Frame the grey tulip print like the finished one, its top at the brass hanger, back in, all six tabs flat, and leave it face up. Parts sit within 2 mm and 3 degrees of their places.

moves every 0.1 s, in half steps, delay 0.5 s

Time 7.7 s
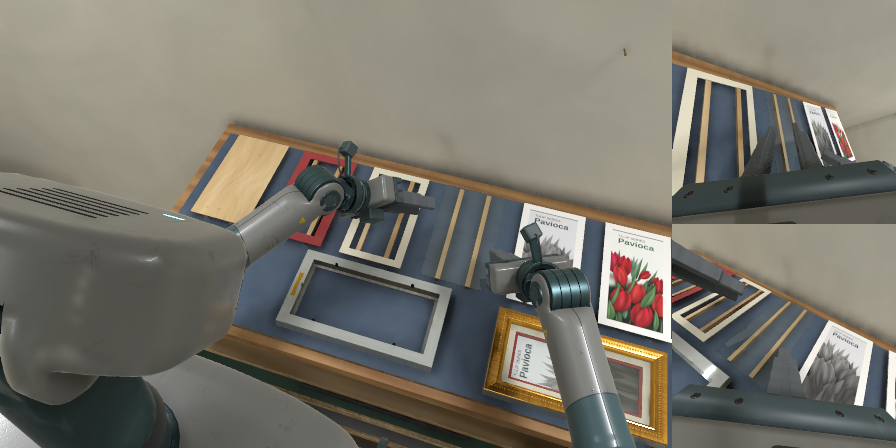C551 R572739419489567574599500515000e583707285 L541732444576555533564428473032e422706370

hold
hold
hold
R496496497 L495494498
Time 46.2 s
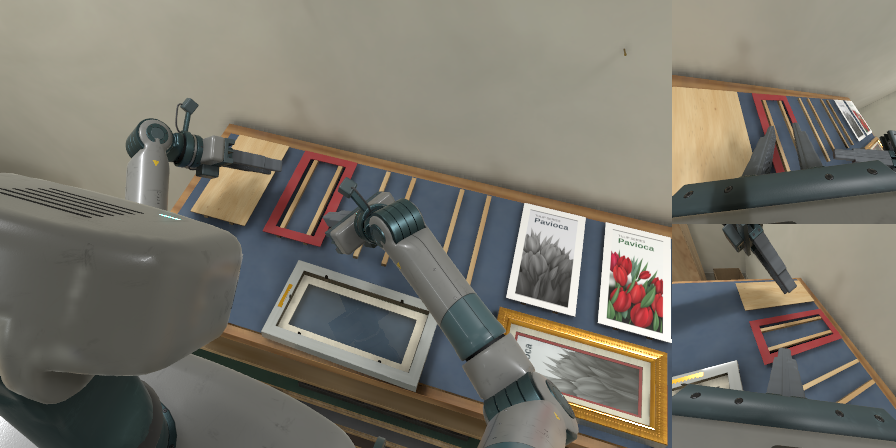C551 R491734439458568560576490564000e560702325 L463729469579554529561434457032e415710366

L502508499497496499500
hold
hold
hold
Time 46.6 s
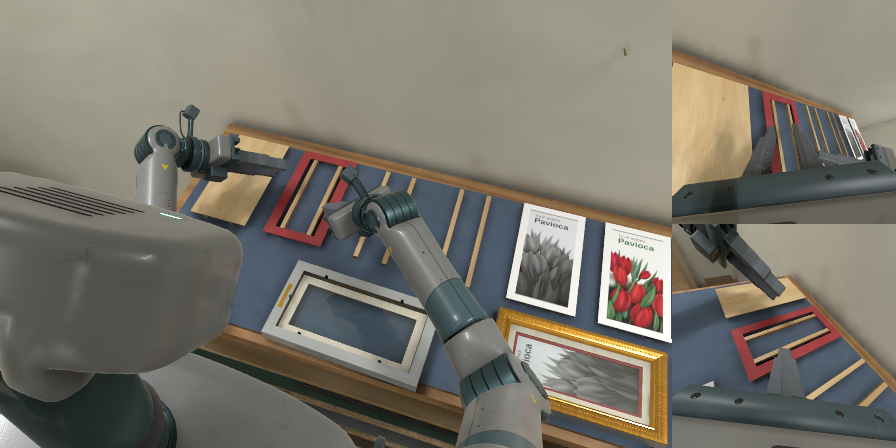C551 R490740449458567561581498559000e553701330 L464734473578554533562426474032e419709366

hold
hold
hold
L501496497
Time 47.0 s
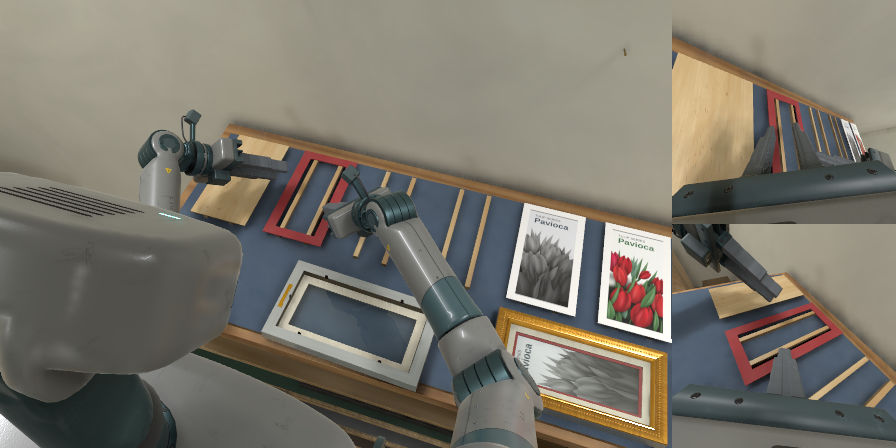C551 R490743451458567561582500557000e551700331 L465736473577554534562425479032e419710365

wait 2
R499508498
R499516498
R499524498
R501524497
R501522497 L502498499
R501518497 L504500498
R501512497 L511508495
R501508497 L520520490
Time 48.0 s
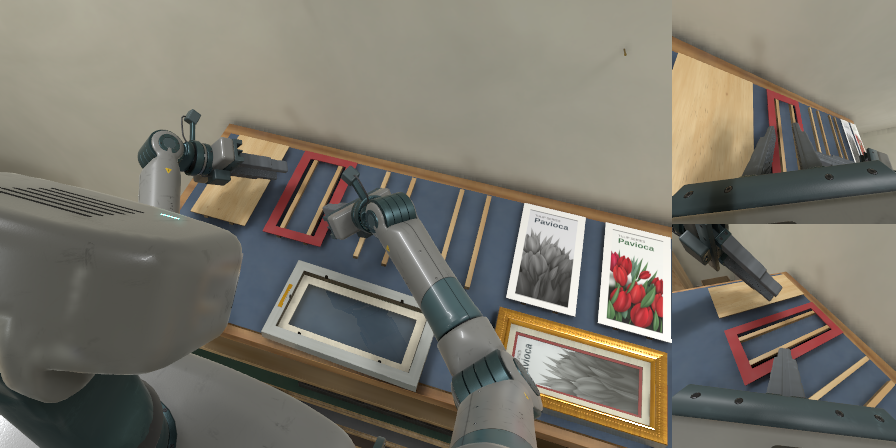C551 R490744451458567561582500557000e551701331 L465736473577554534562425479032e419709365

L531532487
L540538485
L544532485e529504486
R503500496 L543518483
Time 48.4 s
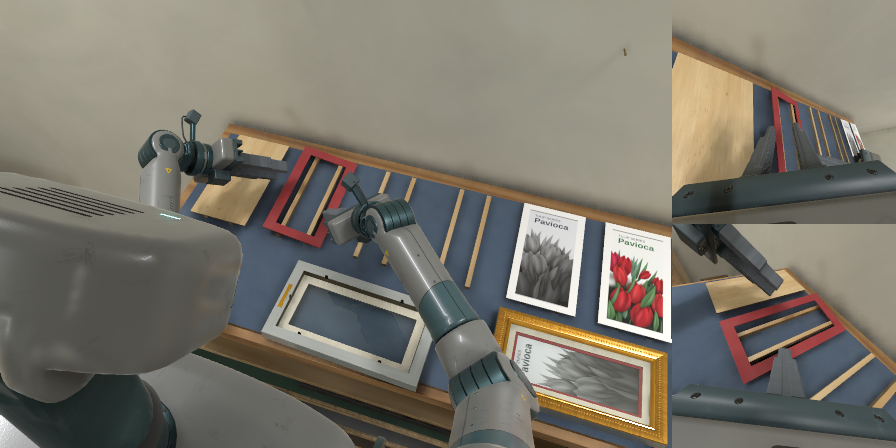C551 R490748451458567561582500557000e550701331 L465736473577554534562425479032e420709365

R506486495 L540488485
R514466493 L531464487500498500497
R528444489500500500500 L530450488
R543428483 L526450490500500500485
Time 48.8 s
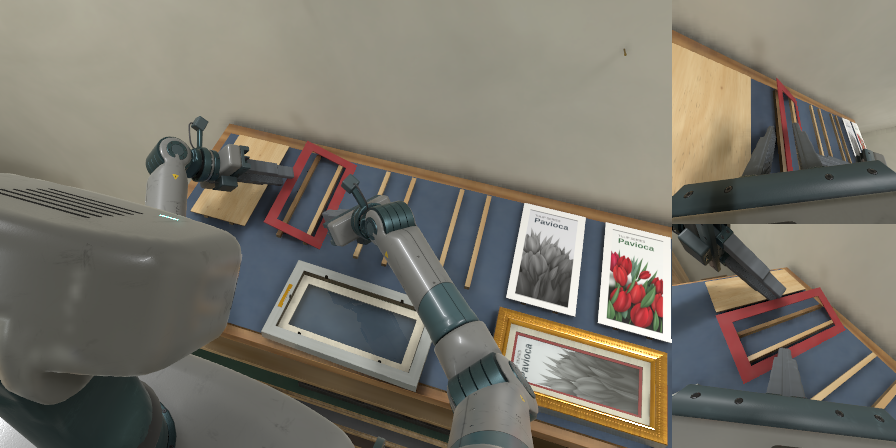C551 R490748451458567561582500557000e550702331 L469740472577554534562425479032e421710364

R560428477 L516462492
R568436476 L509474496
R553454481
hold
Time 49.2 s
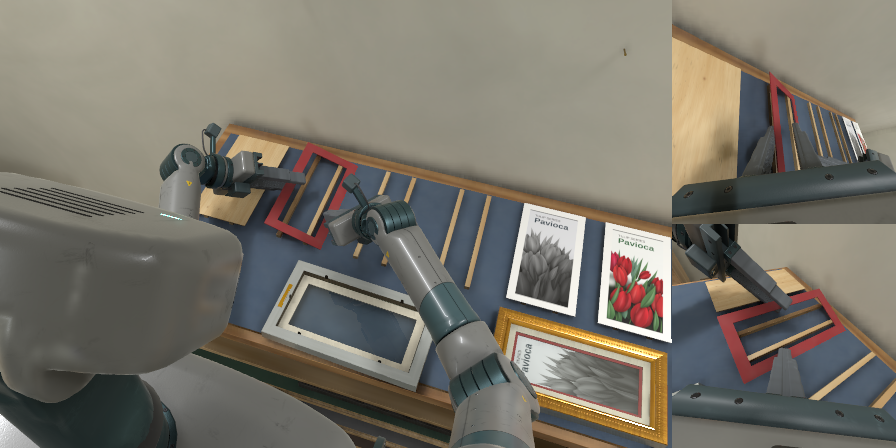C551 R491747451458567561582500557000e551701330 L475741470577554534562425479029e425711361

hold
L499498498500500500486
hold
hold
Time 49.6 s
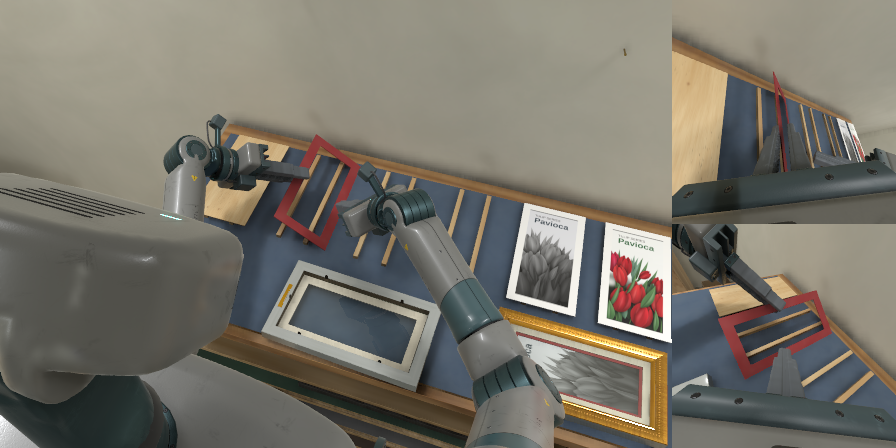C551 R499737448458567561582500557000e559699328 L478735469577554535563425479014e427711361

hold
hold
L499502498501500502500
hold
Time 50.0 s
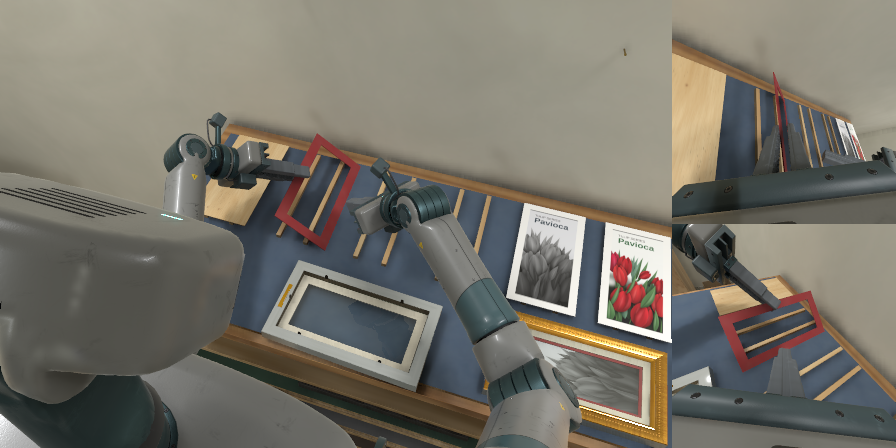C551 R503734447458567561582500557000e562699327 L478734469577554534562425479006e427711361

hold
R514494491 L498480496504504505500e505494506
R531492481500498500500 L497458495510508506500
R561486461 L498430492516514510500
R584478444501496502500 L498414487521518512500
R604474431501496502500 L500418482524522513500
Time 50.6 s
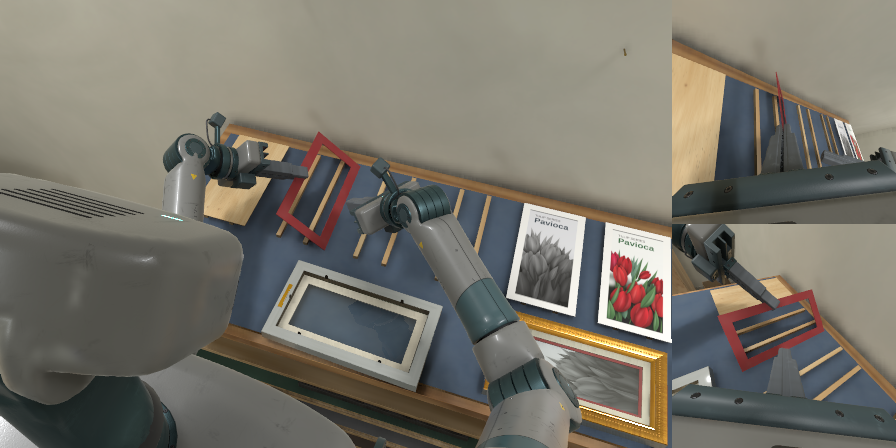C551 R503734447458567561582500557000e563699327 L478734469577553534562424479001e427711361

R614472424501494502500 L502432477526522512500e488494512
R620472422501494502500 L507448468525524510500
R622470423503494501500 L509458460525524510500
R622472423503494501500 L514462451526526512500
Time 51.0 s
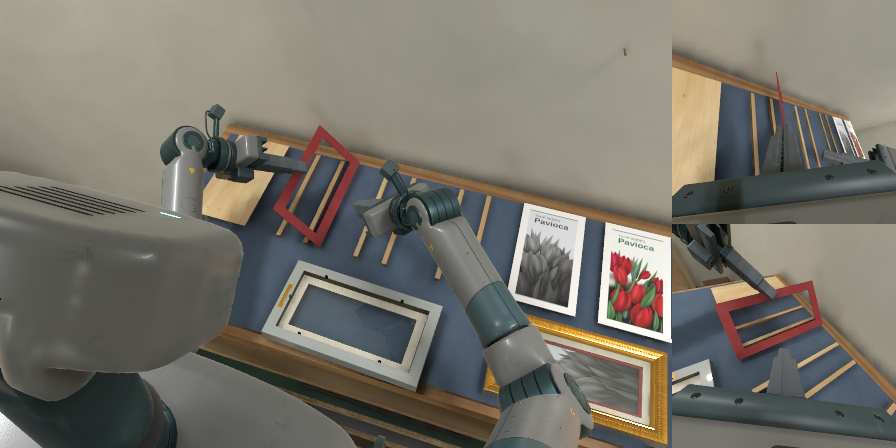C551 R508733444458567561582500557000e566698325 L478728468577554534563427473001e428710362

R622472421 L518464442528528513500
R622470423501494502500 L521466434529528515500
R620470422 L524468426531530514500e492516475
R621472423501494502500 L528470420532532516500
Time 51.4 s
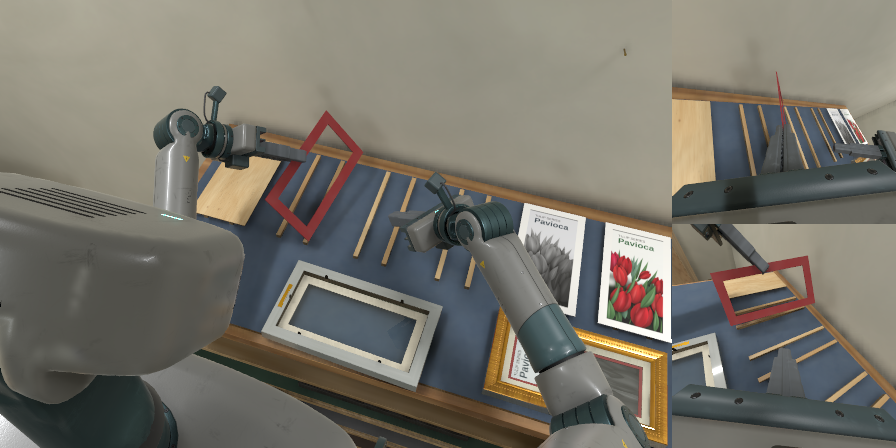C551 R526729433456566560580500559000e580696314 L478717465577555532563436456001e425710363

R619472424 L530472414534532515500
R613472427501494502500 L530476412535534516500
R604474431 L530478410537534516500e484520468
R593476439500494500500 L529482408537534516500e484520468
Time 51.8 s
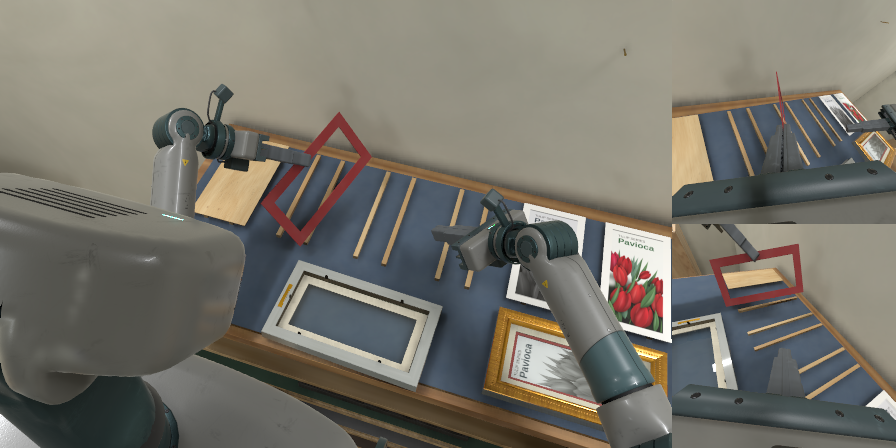C551 R545725421454565560579500562000e595691300 L481712456577556529560449438001e423712361

R581480447 L529486408537534516500e484520468
R562484459 L529490408537534516500e482518467
R545486469500498500500 L528494411537534516500
R524492481 L527498409537532517500
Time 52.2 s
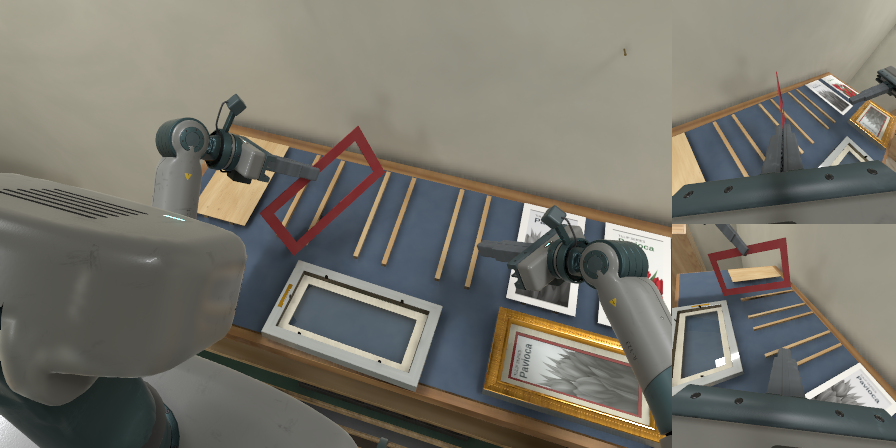C551 R564721409451565559577500564000e605684286 L486708443577558527552467421001e421715356

L527500409537532517500
L528500406537532517500e478516468
L529500404537534516500e479514470
L529502404535534516500e480512472
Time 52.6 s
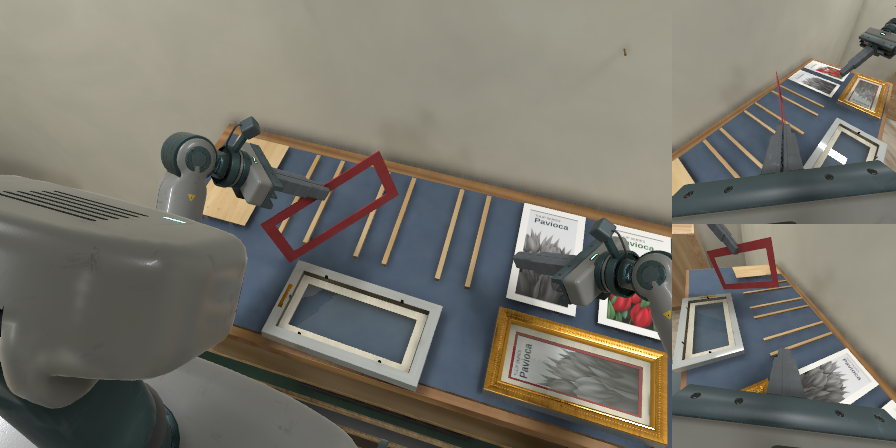C551 R576718401450565558576500565000e611679277 L491706429576560525538489408001e418718350

L527504405536534518500e479510475
L526504407536534518500e479508479
L525504410536534518500e480506485
L523506415535536516500e478504491
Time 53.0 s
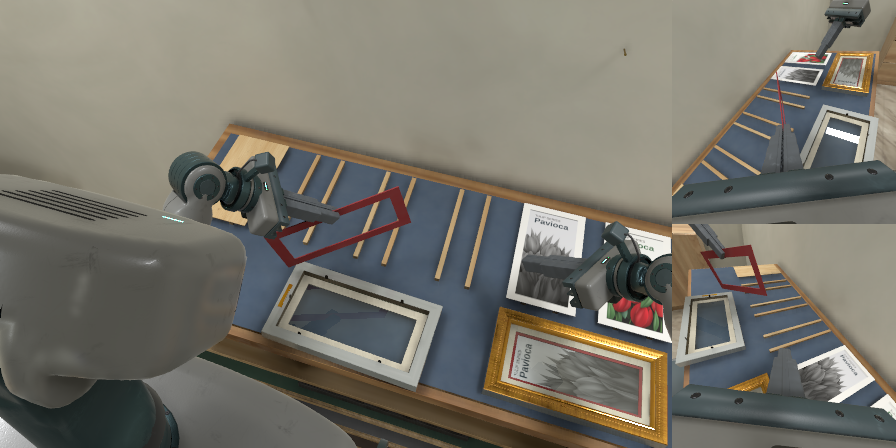C551 R579717399450564558575500566000e612677275 L495706415575562524522511403001e414721345

L520508423535536516500
L515512439532534516500
L508518458529530515500
L504534476524526513500
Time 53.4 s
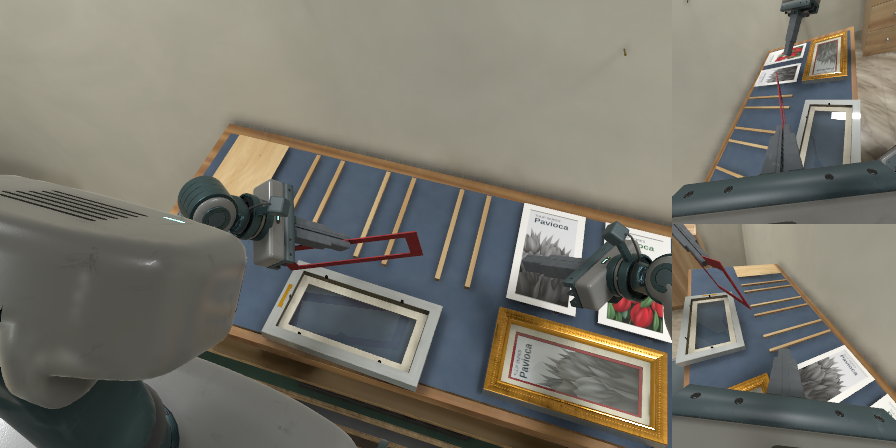C551 R579717399450564558575500566000e612677275 L500707400573565524502532405001e411723340

L499546489520520510500
L498546496
L496538497508508503500
L499522498503504501500
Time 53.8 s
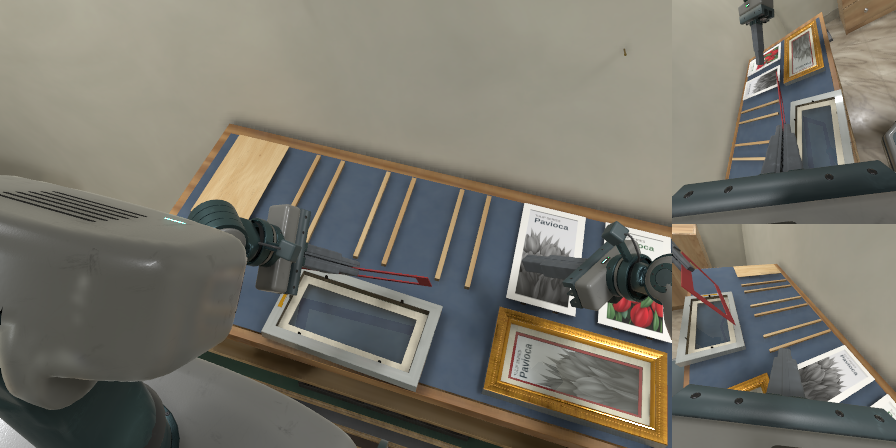C551 R579717399450564558575500566000e612677275 L503709389571567523482548414001e407724339

L497512499
hold
L497502499
hold
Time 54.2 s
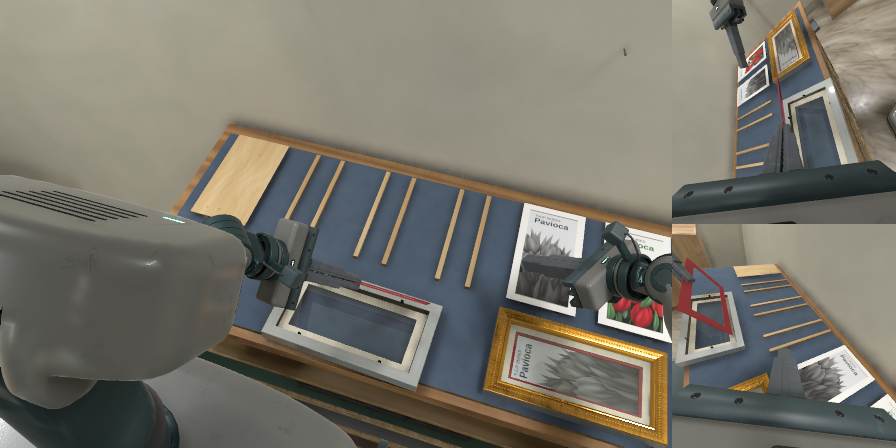C551 R579717399450564558575500566000e612677275 L504715387569568522470555422001e401723339

hold
hold
hold
hold
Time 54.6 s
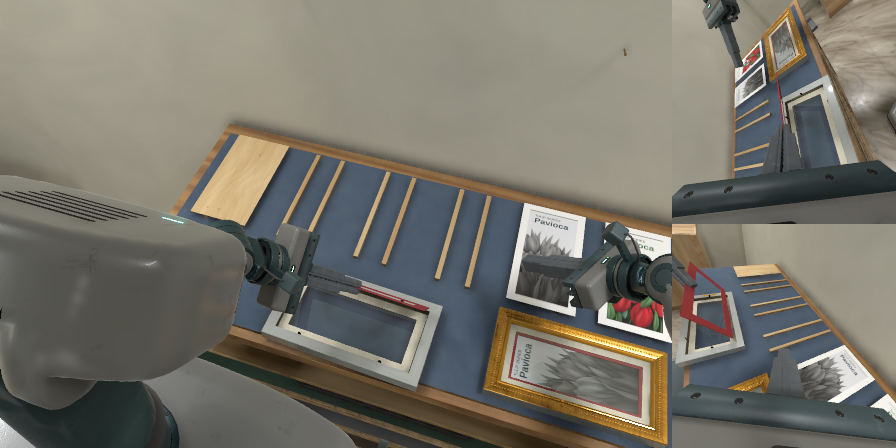C551 R579717399450564558575500566000e612677275 L504718387569569522469556423001e400724337

L496500500
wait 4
L498504501498498501500
L500512504496498500500e510502497
L501520506494498501500e509502496
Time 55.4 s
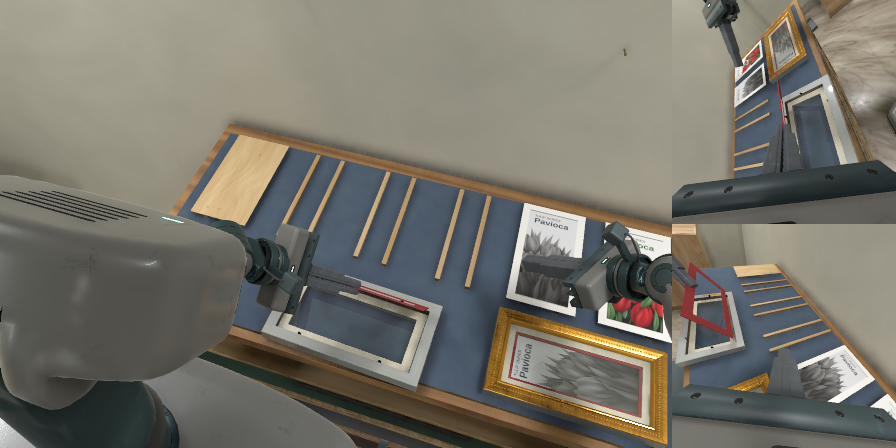C551 R579717399450564558575500566000e612677275 L504718387569569522469556423001e399724337

L501526506e505502493
L499526503
L498524501
L497518499
L499512498
L499508498
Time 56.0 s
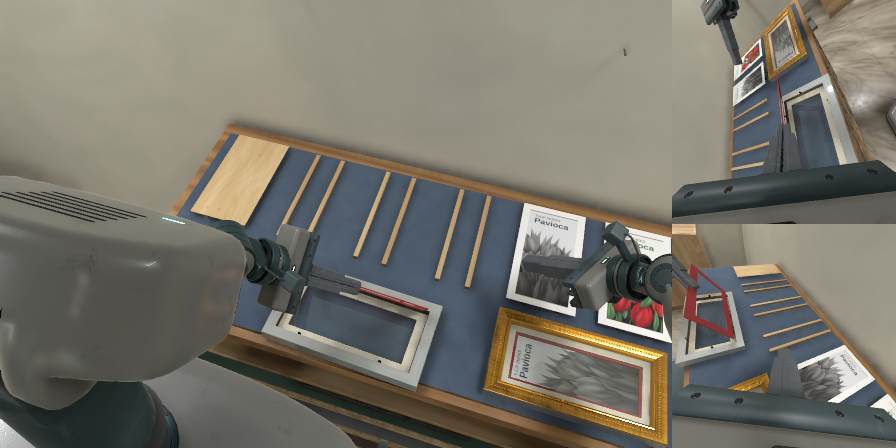C551 R579717399450564558575500566000e612678275 L504720388569569521470554422001e400724337

R497498499
L497502499
L497500499500500500526
hold
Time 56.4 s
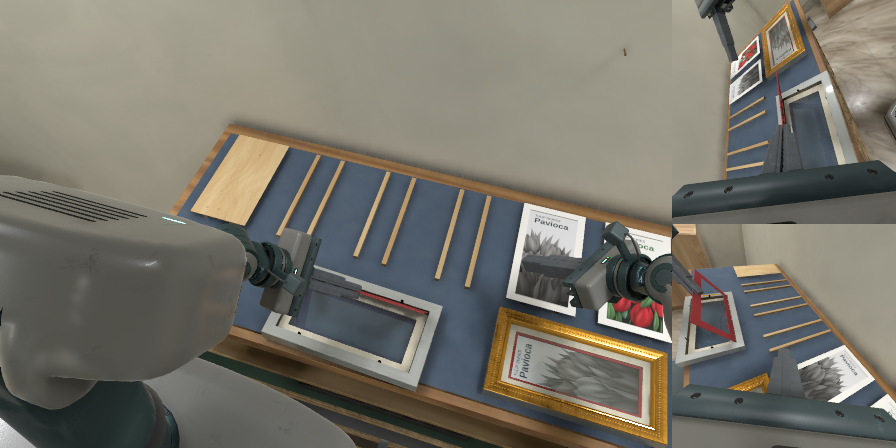C551 R579717399450564558575500566000e612677275 L504724388569570521470553421001e399724335

hold
hold
hold
L494504492
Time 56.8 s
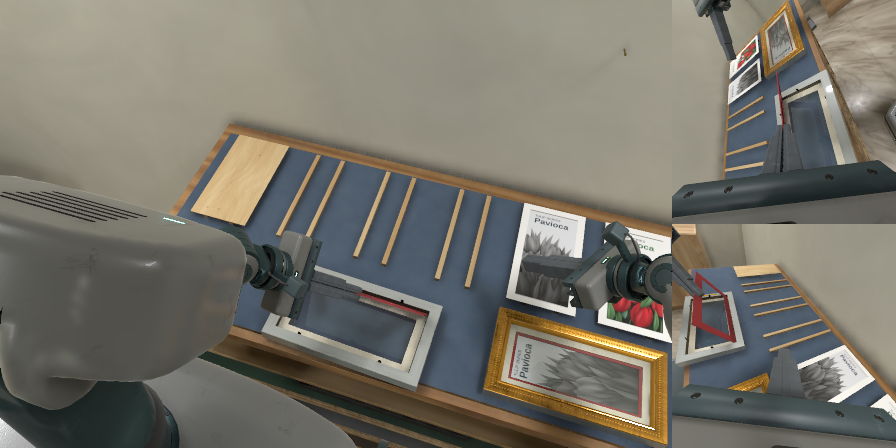C551 R579717399450564558575500566000e612678275 L504725388569570521470553421001e399725335

L492512484
L488522475
L488530470
L486536467
L486540467
L487542469
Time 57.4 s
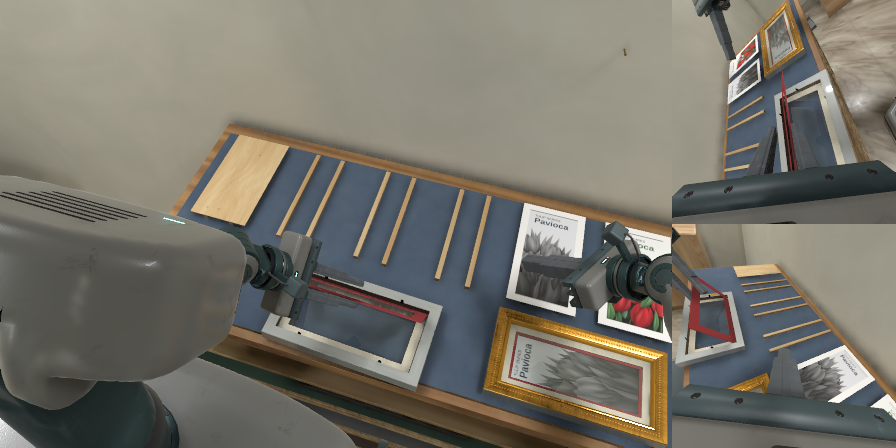C551 R579717399450564558575500566000e612678275 L504725388569570521470553421027e399725334

L486544471e479506457
L488544475e482504458
L488542475
L488532475
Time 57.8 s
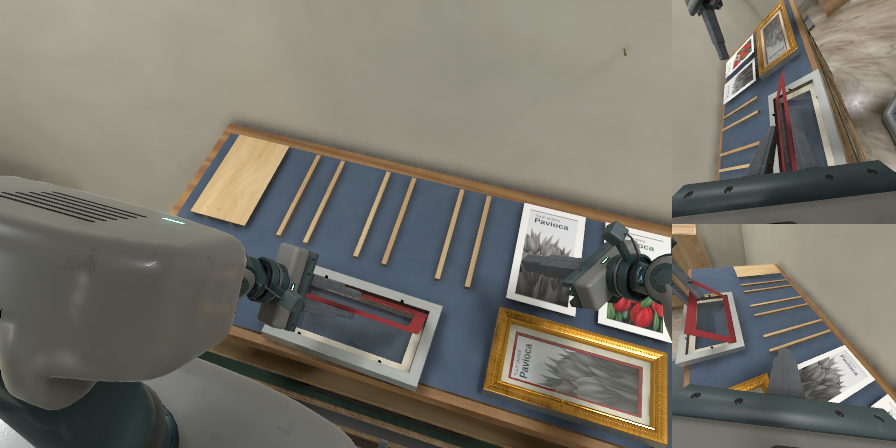C551 R579717399450564558575500566000e612678275 L502729384569570521470553421027e395726330

L490520474
L490510474
L490502476
L489494478
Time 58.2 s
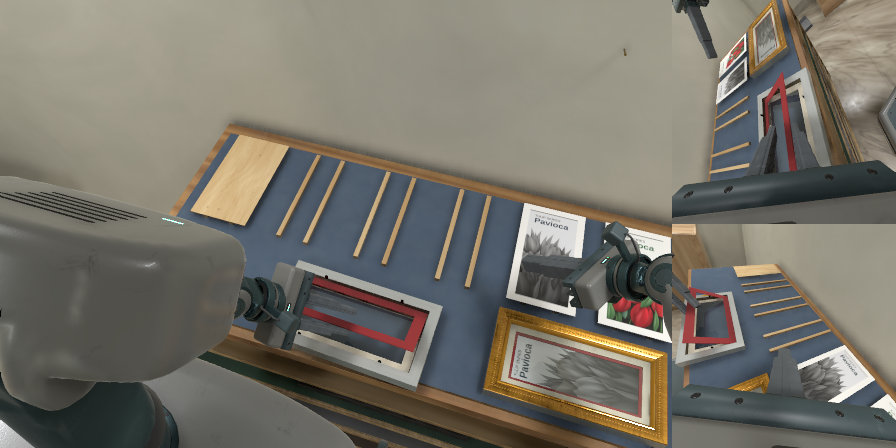C551 R579717399450564558575500566000e612678276 L501736380569570521470553421027e391727322

L490488480
hold
L496492491
hold
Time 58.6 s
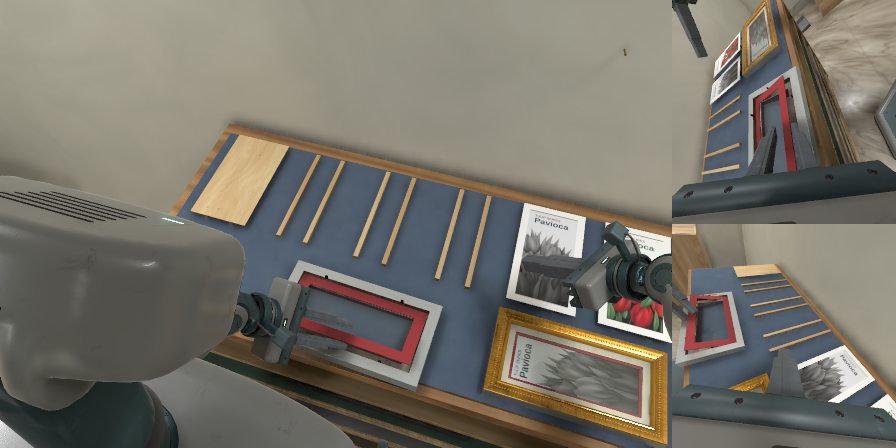C551 R579717399450564558575500566000e612678276 L499741376569570521470553421027e388727317

hold
hold
R501498502501502502532 L503486501498500501473
R506500504498506505500 L512476505497498499500
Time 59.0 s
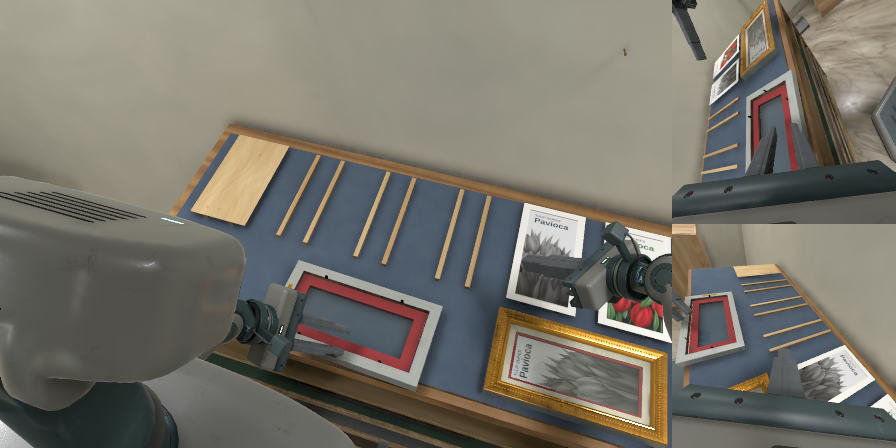C551 R579717399450564558575500566000e612678276 L498740373569570521470553421027e387727315

R515502508496512511500 L523464511495496498500
R525504515492518515500 L535460516492496497500
R534508519488524521500 L553460526489494496500
R541508525485528525500 L572466534487490495500e600504540
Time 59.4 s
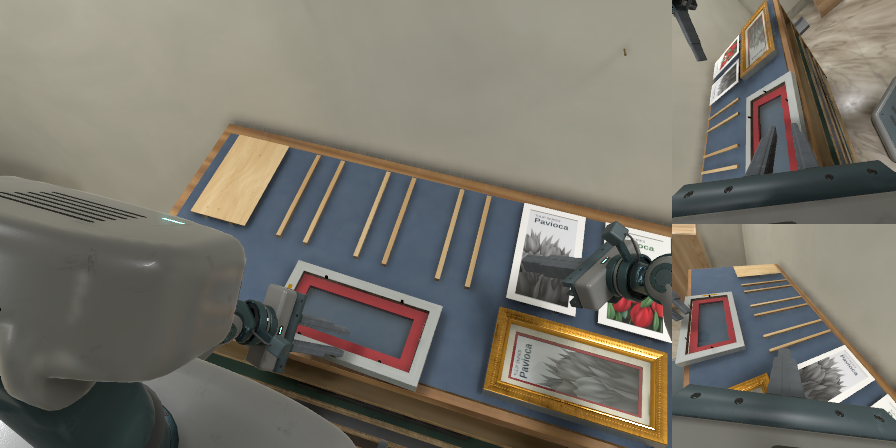C551 R579717399450564558575500566000e612678276 L498740373569570521470553421022e387727315

R546512526485532529500 L595472545481486494500e623500542
R549512527485532529500 L612476552477484494500e640492545
R551512526485532529500 L622478559477484494500e644484550
R549512527485532529500 L627480560475484494500e642476549
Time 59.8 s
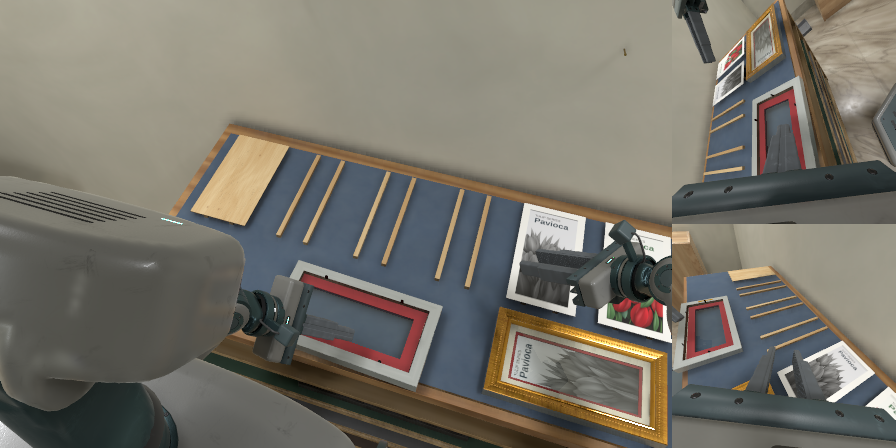C551 R582718401450563559579506561032e612678276 L502735374569570520471551419000e392727318

R549512527485532529500 L627484560474482493500e636468547
R549512527485532529500 L629488559474482493500e618460560
R550514529484532530500 L629496559476482492500e589452583
R552516528484532530500 L627502560477482494500e571446596
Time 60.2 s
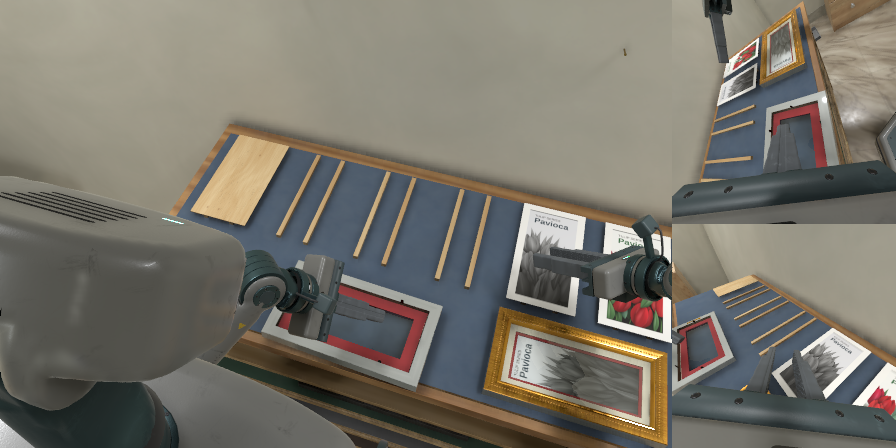C551 R589720405450560562586524546032e610679278 L517731382570570517479543412000e409727325

R555518531484534530500 L627512560477484494500e560440604
R557518530484534530500 L625520561477484494500e560434604
R558520532482536531500 L625528561479484493500e562428599
R558522532482536531500 L623532560479484493500e563420594
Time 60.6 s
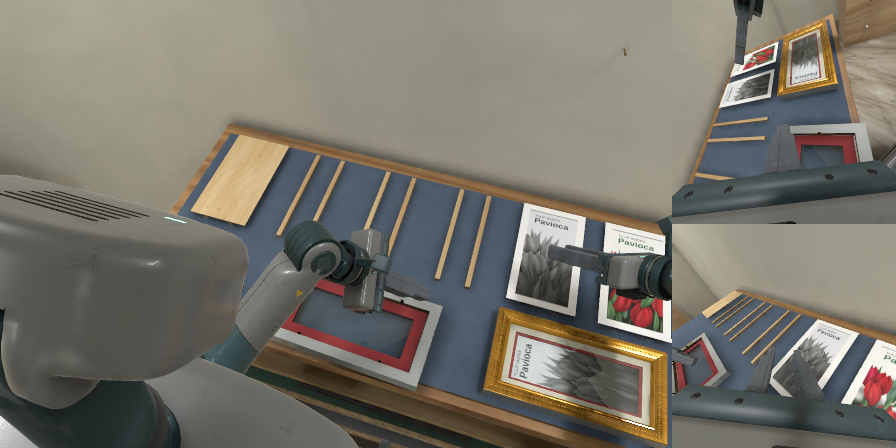C551 R597723410451557566587541528032e609681282 L537729391571570514488531406000e430723332

R554524529484534530500 L612536557479484493500e564416585
R548528526485530529500 L598538550481484494500e565416573
R538530519487526524500 L576538543484486494500e560428551
R528532515489522519500 L558536532487488495500e554440534
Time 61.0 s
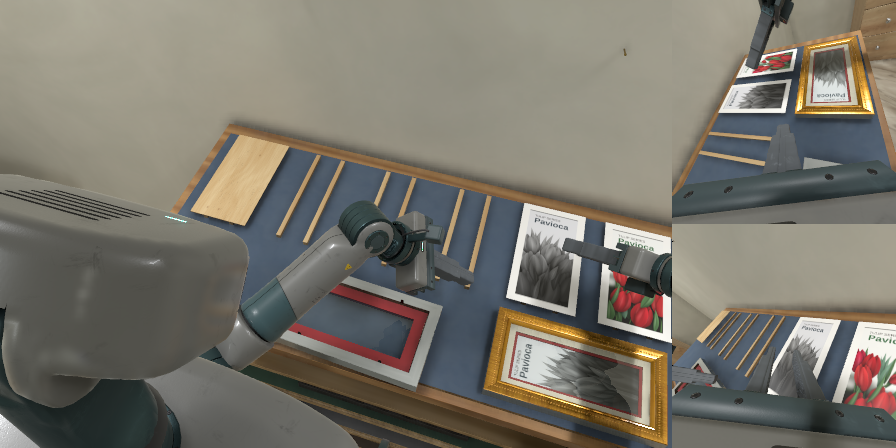C551 R606726414454555569581557509032e607681287 L558731400571569511497518402000e441714348

R518528509493518512500 L537532522489492496500e542454522
R512524505494514510500 L523528515492494497500e530464516
R505516502 L512518507496496497500
hold
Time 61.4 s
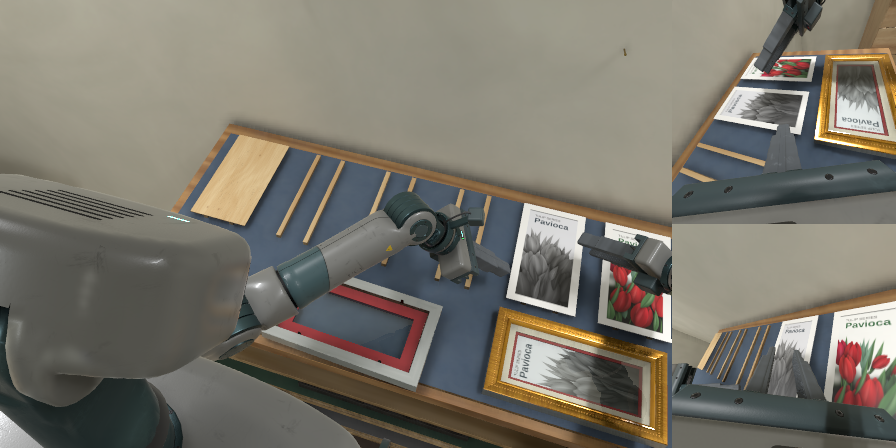C551 R615730419457554572570570490032e605681294 L576737409573568509506507400000e451702361

hold
hold
hold
L497508499
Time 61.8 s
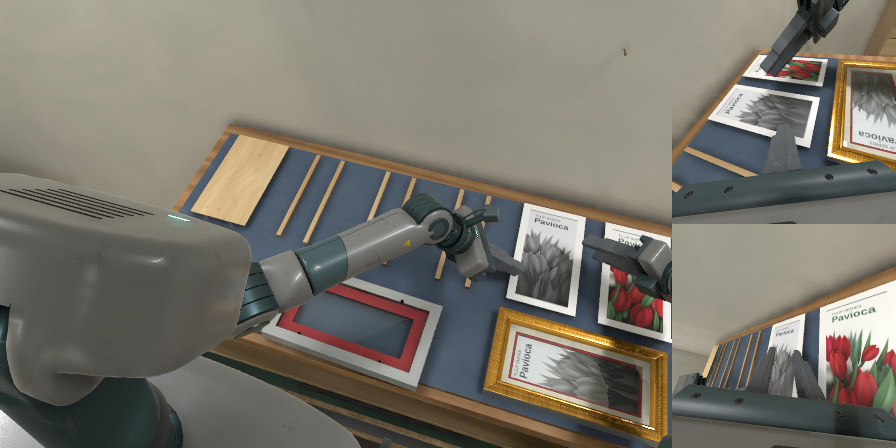C551 R618735421459554574563575480032e603682298 L583742413573567508510500400000e458694366

R497496499 L497518499
L497524499
L497524499
L497522499
R495500498 L496516497
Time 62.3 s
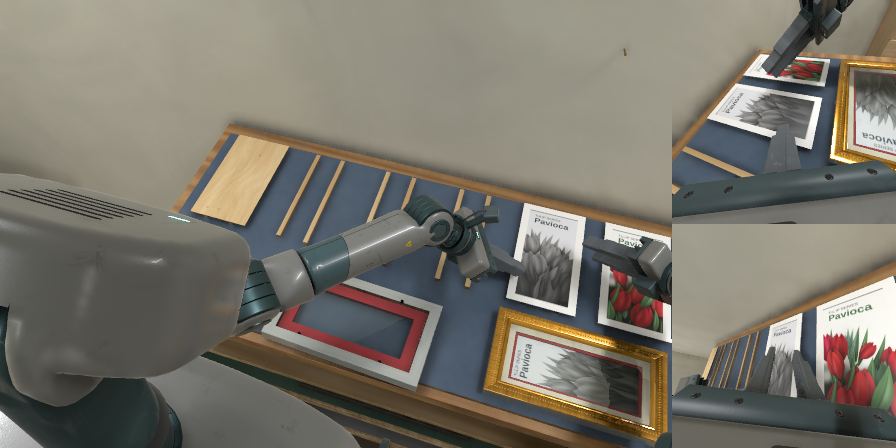C551 R619736421460554574562575479032e603682299 L584743413574567508511500401000e459693366

R487508502 L496512497
R478520504
R467530509
R459538511
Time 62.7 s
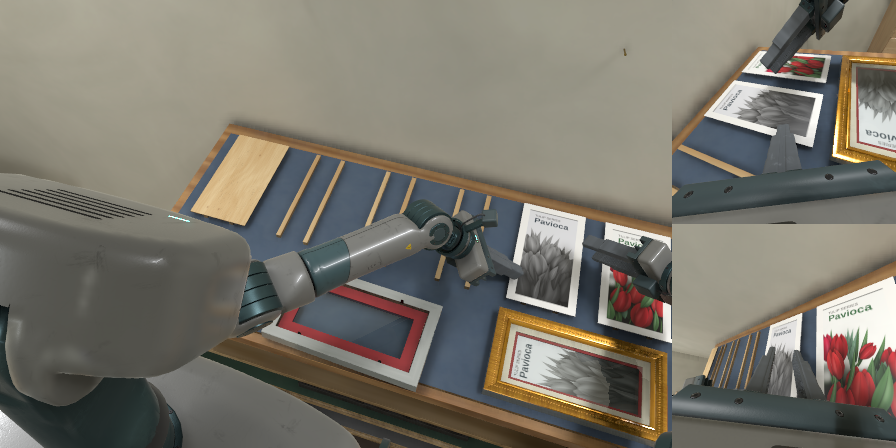C551 R619736421460554574562575479032e603682299 L584746413574567508511500401000e460693366

R455532513
R457518512 L496500497
R459488511 L491486500
R462464509500500500497 L484468503
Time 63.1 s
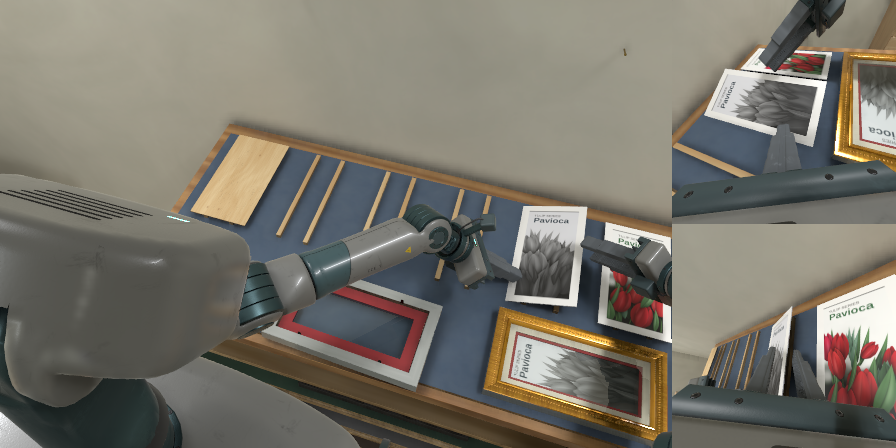C551 R618737422460554574562575479032e602683300 L584749413574567508511500401000e460693365

R468450507 L469444509
R471450505500500500485 L455428513
R481460502 L437428517
R489474501 L430434521
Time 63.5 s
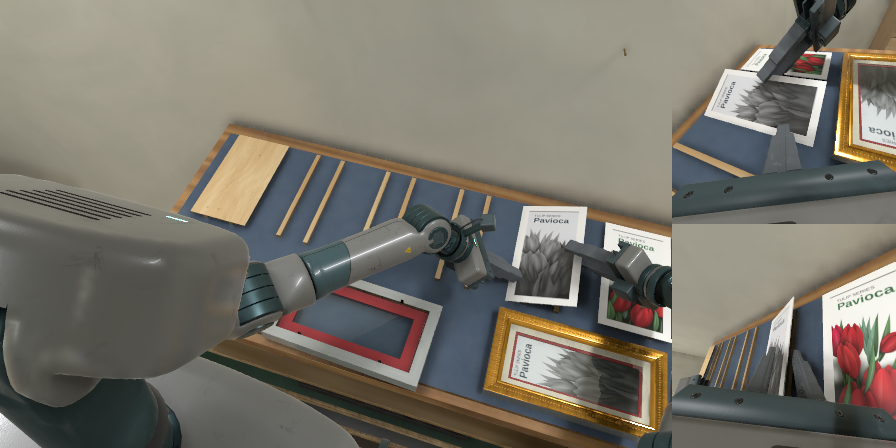C551 R612743424460554574562575479032e599686301 L584749413574567508511500401000e460693365

L445454516
R497492499 L467474509
hold
R499496498502500499486
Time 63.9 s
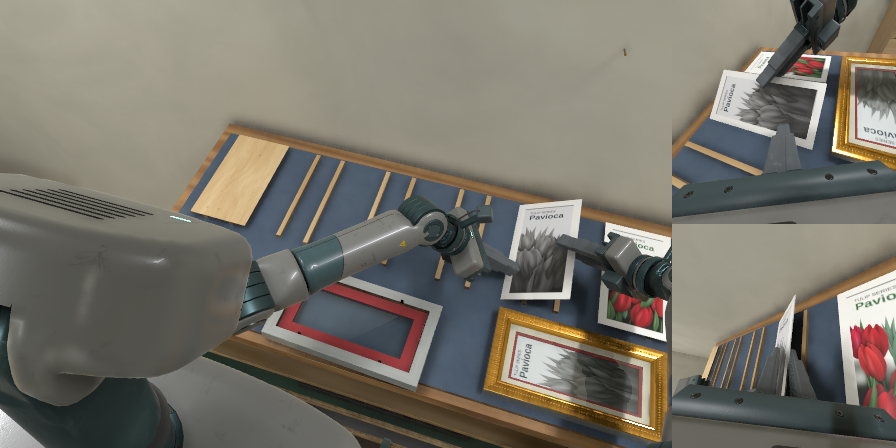C551 R607737425460554574562575479014e601685298 L580743414574567508511500401000e456694367

hold
hold
R496500497500500500500
hold
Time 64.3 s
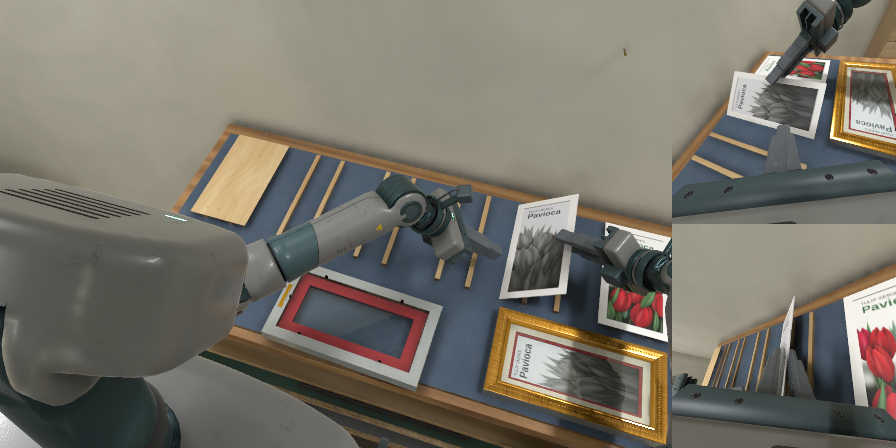C551 R605735426460554574562575478014e602685297 L572735417574567508511500401000e447696371

hold
hold
R498480496501496493500 L477494502
R497458495504492489500 L453490509
